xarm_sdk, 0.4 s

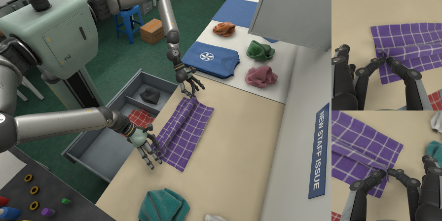R 609 -127 845, 70 15 -70, 44 -86 25, 0, tips 0 -9 144, 23 78 145, 0 7 145, -23 86 142. L 605 238 846, 64 -32 -70, -29 -94 16, 0, tips 0 8 146, 23 -81 144, 0 -7 148, -23 -78 145. Base. Camera 835 -377 1592, -32 49 -81, 86 50 -4
right.set_servo_cartesian([608.6, -126.8, 844.9, 160.3, -41.9, 40.3])
right.set_gripper_position(0)
right.move_thumb(0.0, -9.0, 143.7)
right.move_index(23.0, 78.2, 145.2)
right.move_middle(0.0, 7.5, 145.1)
right.move_ring(-23.0, 85.9, 141.9)
left.set_servo_cartesian([604.9, 237.8, 846.3, 167.0, -44.3, -7.9])
left.set_gripper_position(0)
left.move_thumb(0.0, 8.4, 145.7)
left.move_index(23.0, -81.0, 144.3)
left.move_middle(0.0, -7.5, 148.2)
left.move_ring(-23.0, -77.8, 145.2)
base.move(0.0, 0.0, 0.0)

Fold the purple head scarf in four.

right.set_servo_cartesian([599.4, -127.0, 831.4, 160.4, -41.9, 40.2])
right.move_thumb(0.0, 10.6, 132.7)
right.move_index(23.0, 78.0, 145.3)
right.move_middle(0.0, -23.5, 125.1)
right.move_ring(-23.0, 85.7, 142.0)
left.set_servo_cartesian([595.2, 237.9, 835.6, 167.1, -44.3, -8.0])
left.move_thumb(0.0, -18.5, 129.7)
left.move_middle(0.0, 32.3, 120.7)
left.move_ring(-23.0, -77.7, 145.2)
base.move(0.1, 0.0, 0.0)
